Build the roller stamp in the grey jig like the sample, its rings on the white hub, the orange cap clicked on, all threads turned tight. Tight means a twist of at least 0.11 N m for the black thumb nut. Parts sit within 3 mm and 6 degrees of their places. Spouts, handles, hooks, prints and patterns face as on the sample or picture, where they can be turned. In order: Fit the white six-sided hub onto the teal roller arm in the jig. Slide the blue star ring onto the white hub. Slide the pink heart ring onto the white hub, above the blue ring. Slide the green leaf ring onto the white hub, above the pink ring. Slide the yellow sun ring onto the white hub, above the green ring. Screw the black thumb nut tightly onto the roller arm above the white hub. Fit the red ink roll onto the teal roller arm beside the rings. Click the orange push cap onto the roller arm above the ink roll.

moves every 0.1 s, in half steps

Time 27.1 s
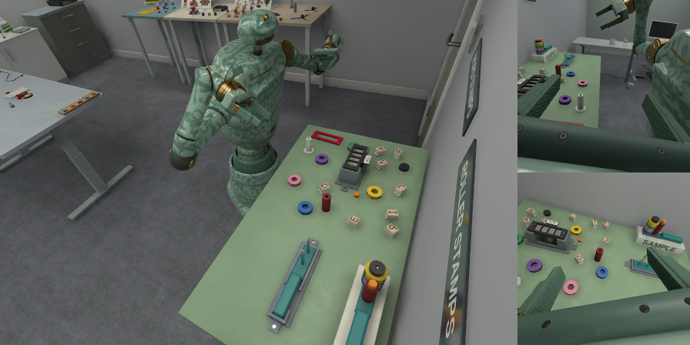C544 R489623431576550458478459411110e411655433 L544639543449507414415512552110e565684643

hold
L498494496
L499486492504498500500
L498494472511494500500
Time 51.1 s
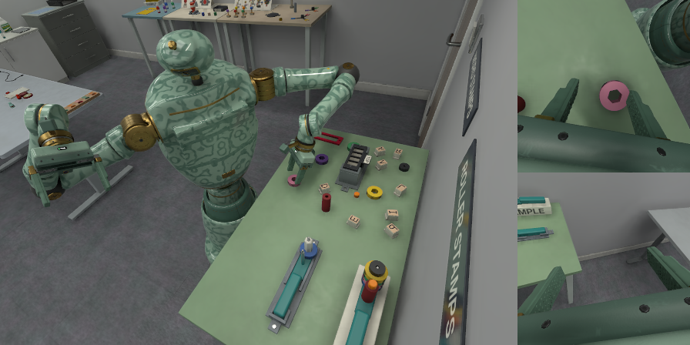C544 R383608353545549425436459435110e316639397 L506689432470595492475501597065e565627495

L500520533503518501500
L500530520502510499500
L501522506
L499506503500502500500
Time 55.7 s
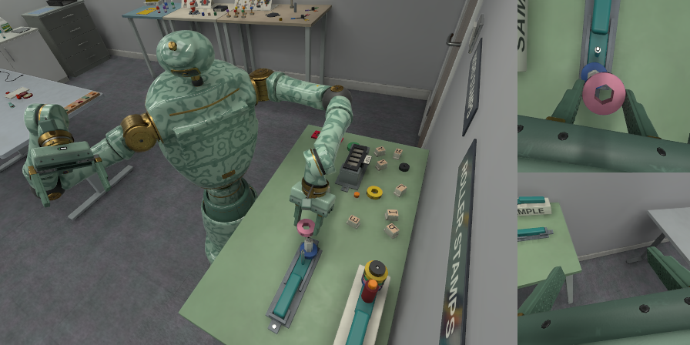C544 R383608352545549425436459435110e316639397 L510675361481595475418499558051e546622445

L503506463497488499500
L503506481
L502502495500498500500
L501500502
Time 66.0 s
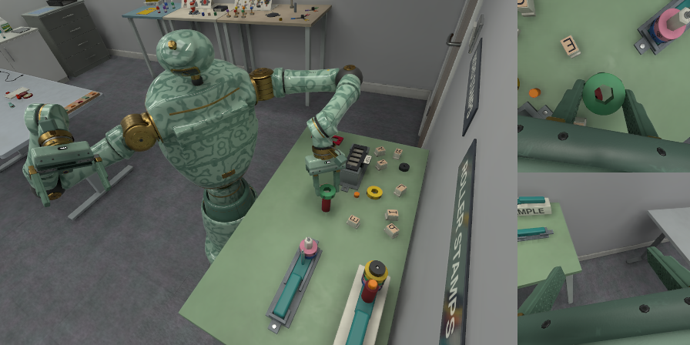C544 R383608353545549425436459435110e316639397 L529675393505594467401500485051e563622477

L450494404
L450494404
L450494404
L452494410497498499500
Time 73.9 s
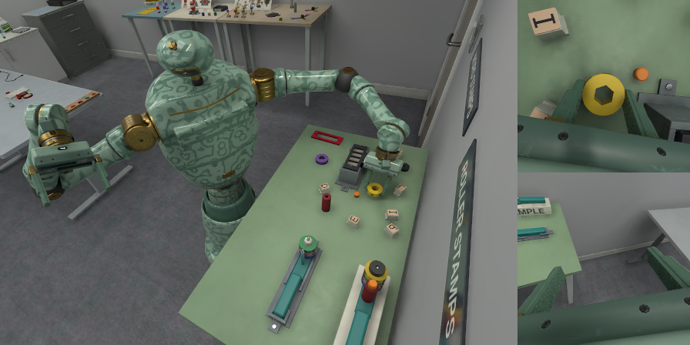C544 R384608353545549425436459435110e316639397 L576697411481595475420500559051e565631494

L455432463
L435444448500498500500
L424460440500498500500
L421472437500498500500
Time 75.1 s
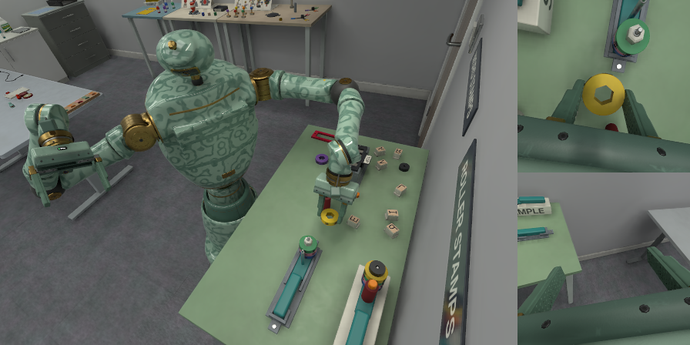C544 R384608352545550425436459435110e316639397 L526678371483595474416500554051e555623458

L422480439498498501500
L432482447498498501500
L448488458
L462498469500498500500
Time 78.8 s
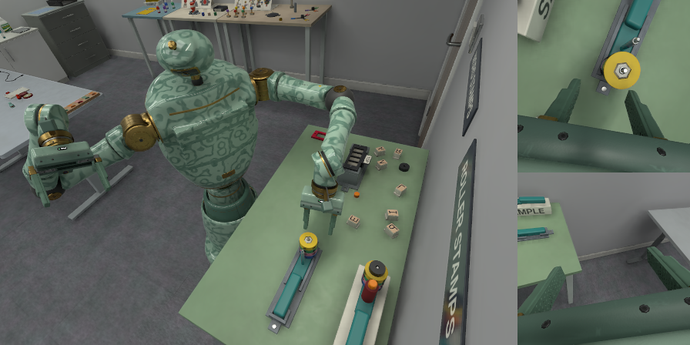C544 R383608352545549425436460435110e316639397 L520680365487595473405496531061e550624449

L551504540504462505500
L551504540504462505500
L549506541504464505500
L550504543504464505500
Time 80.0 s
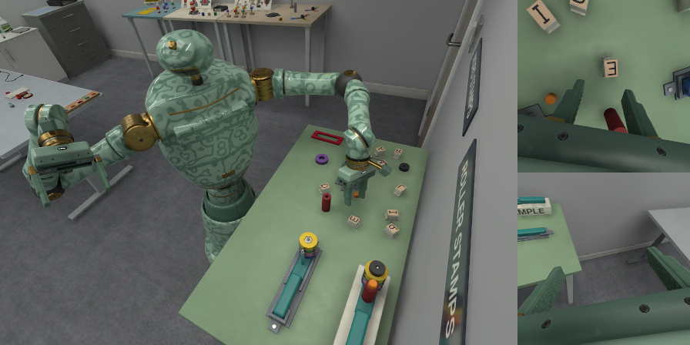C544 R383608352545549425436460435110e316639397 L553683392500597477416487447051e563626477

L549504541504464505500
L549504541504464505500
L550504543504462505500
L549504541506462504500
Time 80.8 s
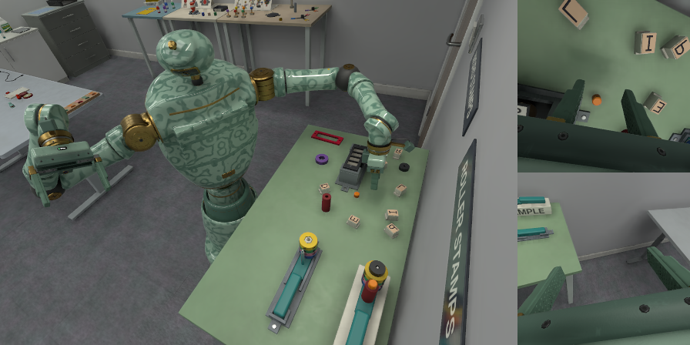C544 R383608353545549425436459435110e316639397 L576685410504599485460488409051e565627491

L548504542504462505500
L548504542504462505500
L548504544504462505500
L548504542504464505500
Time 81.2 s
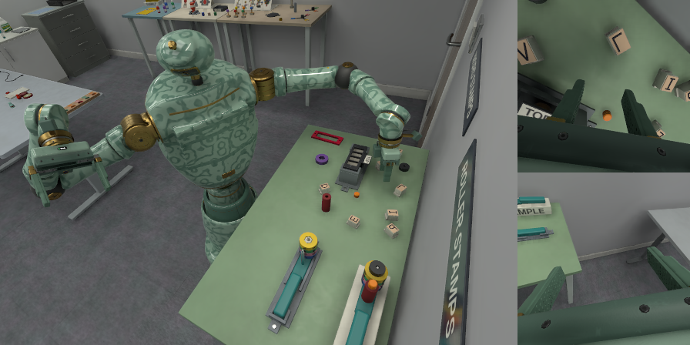C544 R383608353545549425436459435110e316639397 L586686419504599489488490401051e565627496

L548504542504464505500
L548504542503462503500
L549504541505462502500
L549504541506462504500
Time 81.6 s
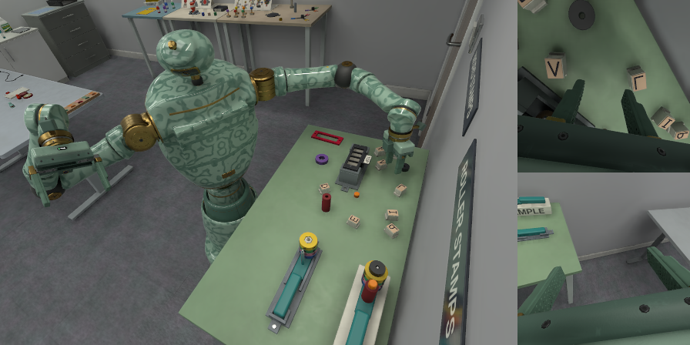C544 R383608353545549425436459435110e316639397 L597687428504600494517493402051e565628498

L548504542504462505500
L548502542504464505500
L545502541504464505500
L541506536503466503500
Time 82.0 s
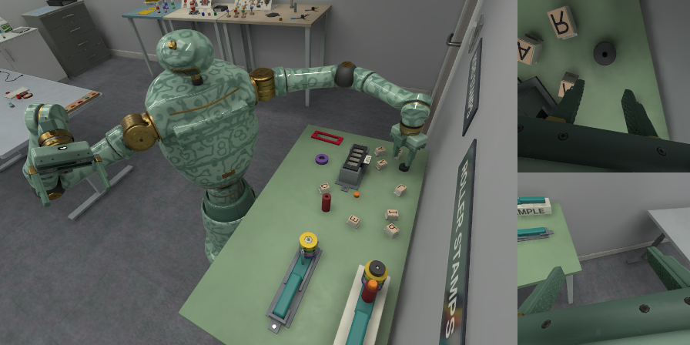C544 R383608353545549425436459435110e316639397 L608688437501600498544498410051e565628498

L536512532503472503500
L525522522503482501500
L514530511502490499500
L506520504500494500500
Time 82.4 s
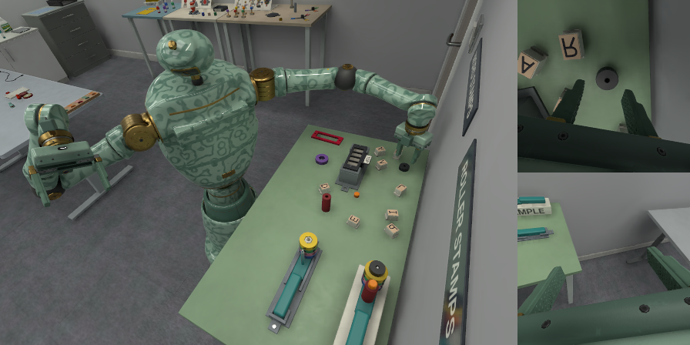C544 R384608353545549425436459435110e316639397 L614693442500600500557500418051e565630496

L501506502500498500500
hold
hold
L501516497500508500500
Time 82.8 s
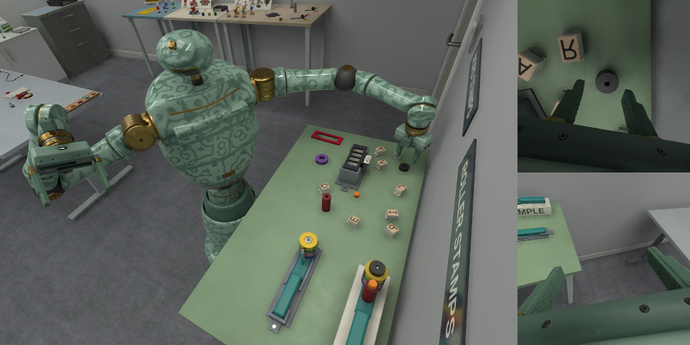C544 R383608353545549425436459435110e316639397 L614694442500600500558500419051e565630496

L502534495500514500500
L502542495500510500500
L501538497
L500522500
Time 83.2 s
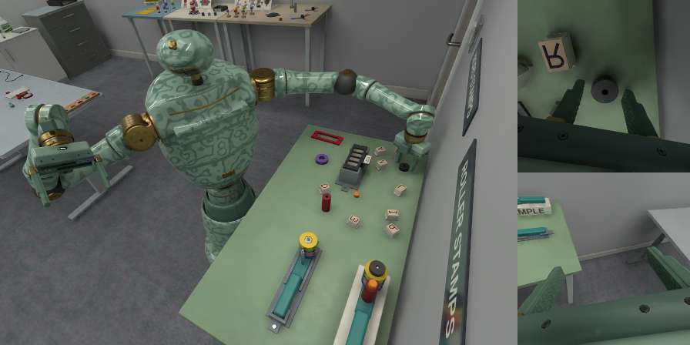C544 R384608352545549425436459435110e316639397 L614702441499600500553500415051e565634493

hold
hold
L500498500500502500481
hold
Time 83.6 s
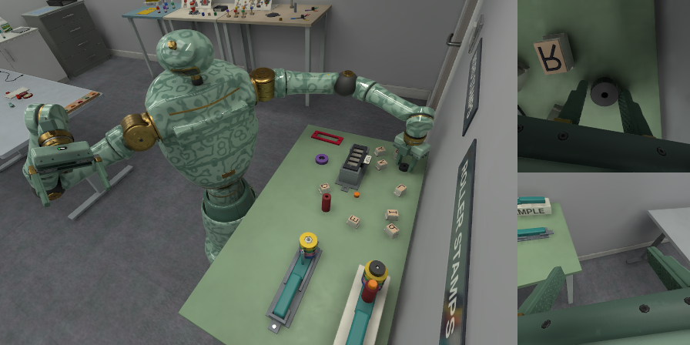C544 R383608353545549425436459435110e316639397 L614703441499600500552500414035e565634493

hold
hold
hold
L498500501499500498496
hold
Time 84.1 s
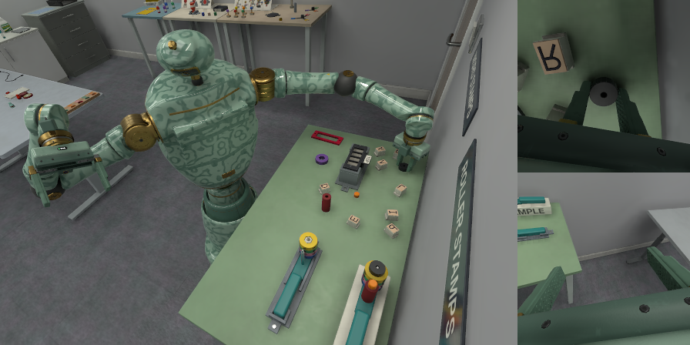C544 R383608353545549425436459435110e316639397 L614703441500600500552500414035e565634494

L501498502500500500500
hold
hold
L495478498500498500500
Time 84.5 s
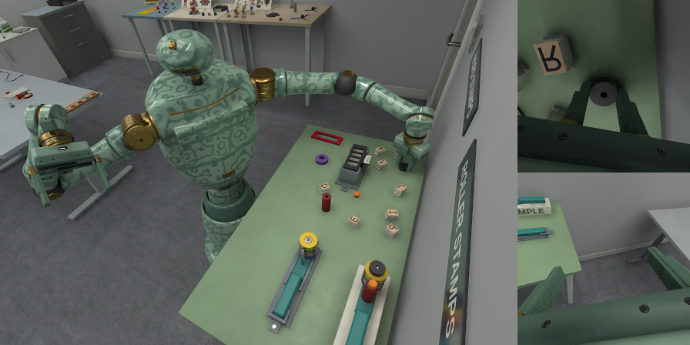C544 R384608353545549425436459435110e316639397 L614703441500600500552500415035e565634493

L490454493e504474505
L474440481500492500500
L452436462501484502500
L437450447501480502500
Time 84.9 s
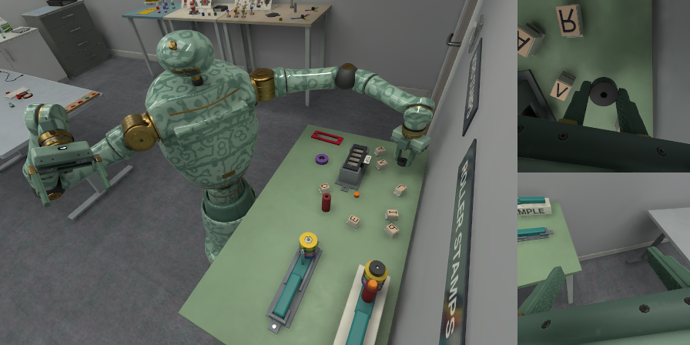C544 R383608353545549425436459435110e316639397 L607690435500600500559500419035e566628495

L425466437501476502500
L420478431501474502500
L418484430500474500500
L418488432498472501500
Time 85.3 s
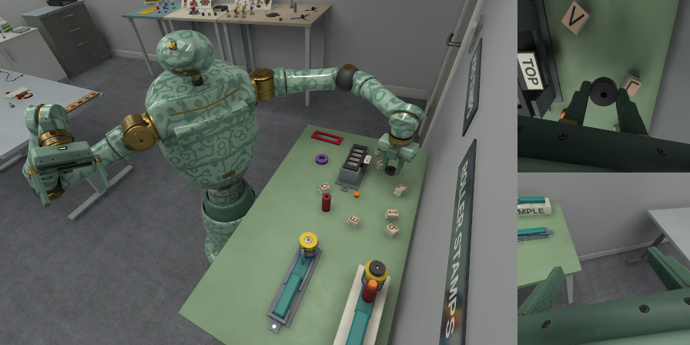C544 R383608352545549425436459435110e316639397 L589685420501600500574499432035e565627490

L419488433499472503500
L418486432499474503500
L418486432500474500500
L418486432500472500500
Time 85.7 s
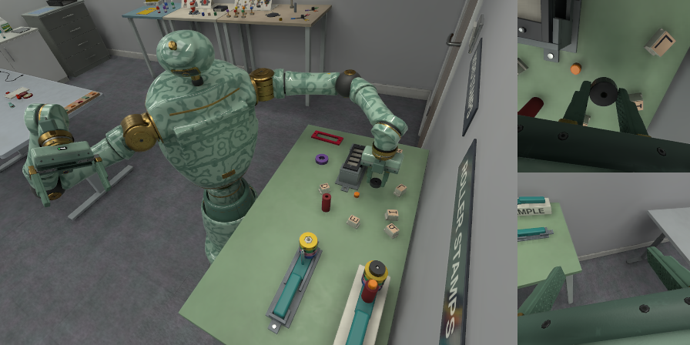C544 R384608353545549425436459435110e316639397 L572683405500600500586500449035e564627480

L418486432501472502500
L420488431500474500500
L418486432498474501500
L418486432498474501500
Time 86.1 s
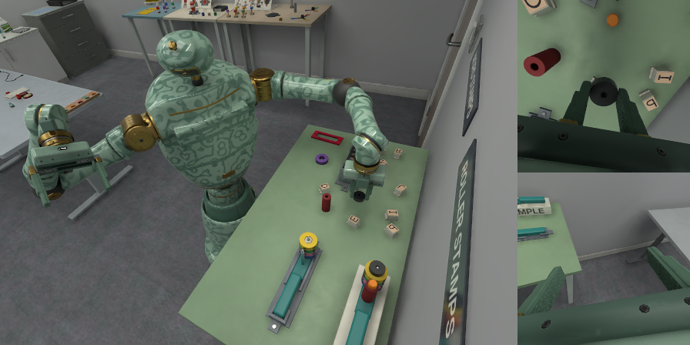C544 R383608352545549425436459435110e316639397 L554680390500600500595500468035e559627465

L418486432500474500500
L418486432500474500500
L418486432498472501500
L419486433498472501500
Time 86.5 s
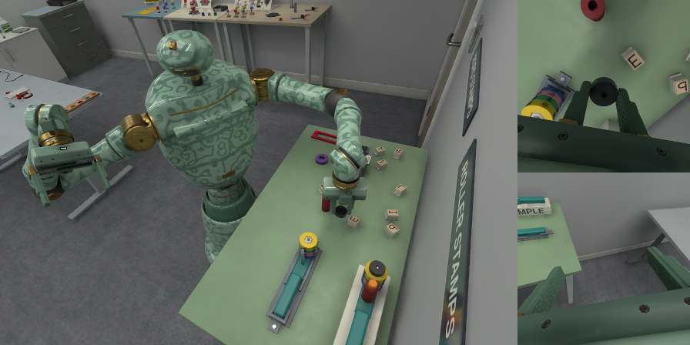C544 R383608352545549425436459435110e316639397 L536677375500600500599500488035e550627449

L419486433500474500500
L421486433500474500500
L424486434497476499500
L436490446497480499500
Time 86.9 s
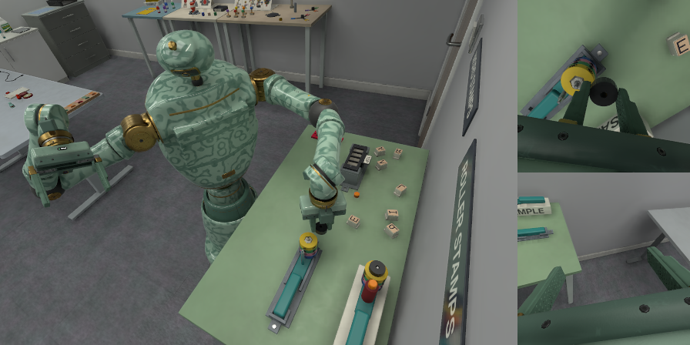C544 R383608352545549425436459435110e316639397 L519675361500600500600500507035e534625433

L451494459498484501500
L464502470498488501500
L475508478497492499500
L487506491500496500500
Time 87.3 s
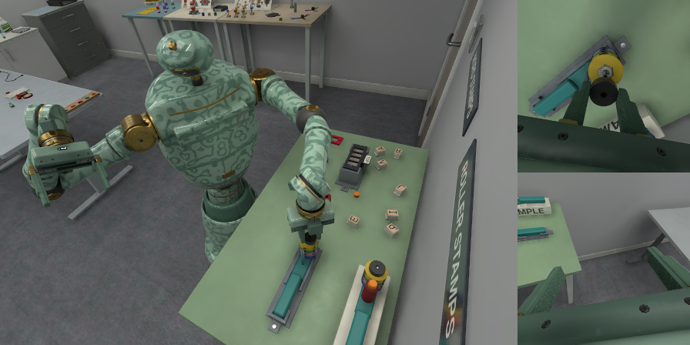C544 R383608352545549425436459435110e316639397 L511675354500600500599500516035e523625427

L497500497500498500500
hold
hold
L499502513
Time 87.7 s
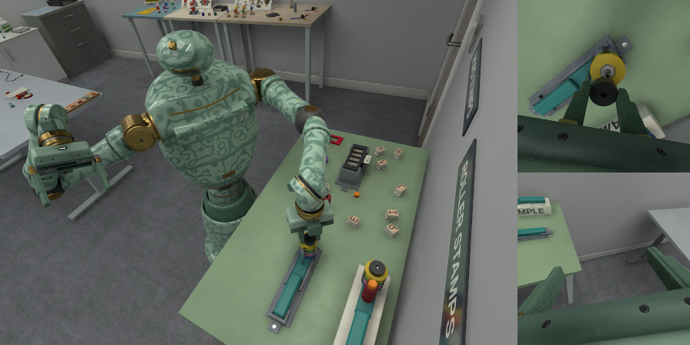C544 R383608352545549425436459435110e316639397 L511675354500600500599500516035e522625426

L499504522
L499504522
L499502518
L498502510
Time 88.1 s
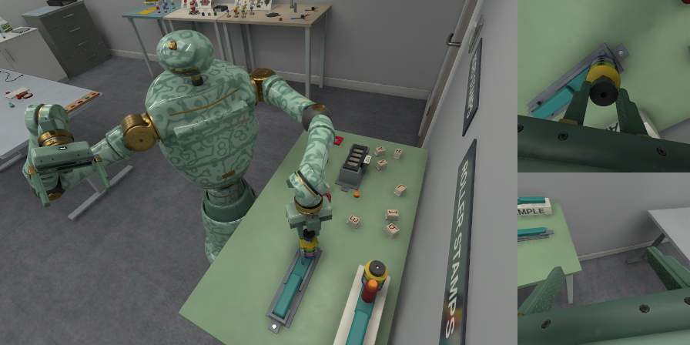C544 R383608352545549425436460435110e316639397 L511676359500600499599500516035e528627429

L499504503
L502506499
L502508499
L500512500
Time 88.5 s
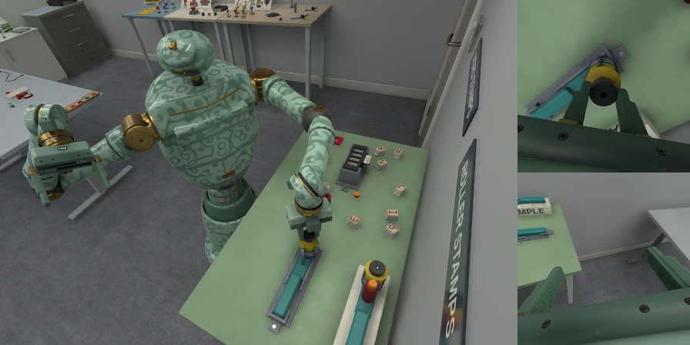C544 R383608352545549425436459435110e316639397 L511678358500600499599500516035e528627429

L498516501
L501512502
hold
hold
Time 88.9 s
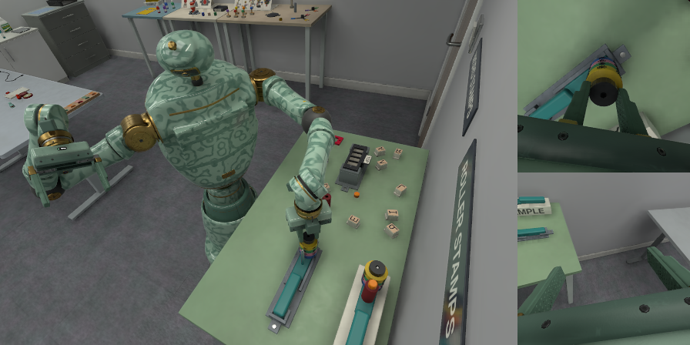C544 R383608352545549425436460435110e316639397 L511680358500600499599500516035e528629429

L501500502500524500500
L503500501500566500500
L503500501500596500500
L503500501501606497500
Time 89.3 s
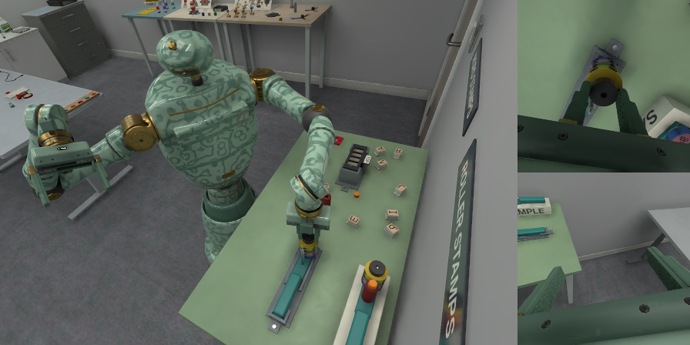C544 R383608352545549425436459435110e316639397 L511680358500600499593500464035e528627429

L503500501501606497500
L504500500501606497500
L504500498499604498500
L502500499499606498500
